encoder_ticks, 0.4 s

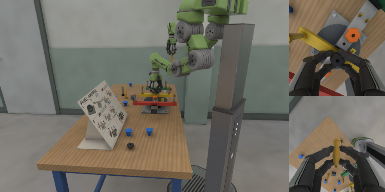R joints 26 50 54 9 120 148 -82, 603 -451 369, 0 0 -100, -100 7 0, 11, tips 19 -13 147, 18 13 147, -18 6 144, -18 -6 144. L joints -24 -37 91 46 136 125 -133, 414 50 136, 0 0 -100, -39 -92 0, 11, tips 22 11 144, 18 -16 145, -18 -7 144, -18 12 145. Torso joints 835. Base. Camera -397 1115 572, 62 -71 -33, -76 -65 -2
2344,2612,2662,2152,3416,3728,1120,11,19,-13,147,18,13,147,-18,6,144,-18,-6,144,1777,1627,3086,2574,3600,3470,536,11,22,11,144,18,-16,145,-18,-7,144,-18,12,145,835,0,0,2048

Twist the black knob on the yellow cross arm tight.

2344,2612,2662,2152,3416,3728,1120,0,19,-4,143,19,-3,140,-18,0,142,-18,1,141,1777,1627,3087,2573,3599,3471,534,0,18,-7,134,18,18,126,-18,18,126,-18,-19,126,836,0,0,2048
